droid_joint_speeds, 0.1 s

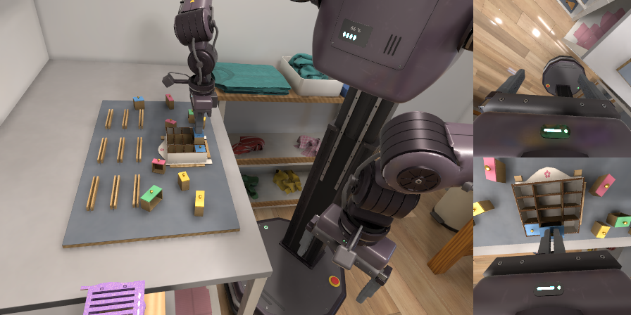R joints 79 88 -111 130 -64 -20 -19, 275 -331 92, 0 0 -100, -56 -83 0, 6. L joints 82 46 -103 110 -75 -11 153, 407 177 111, 0 0 -100, 0 -100 0, 110. Torso joints 806. Base. Camera 771 192 564, -63 -47 -62, -67 73 14

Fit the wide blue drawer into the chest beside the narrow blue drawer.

[0.00, -0.03, 0.00, 0.01, -0.01, -0.01, 0.04, 1.00, 0.00, 0.00, 0.00, 0.00, 0.00, 0.00, 0.00, 0.00, 0.000, 0.000, 0.000, 0.00]
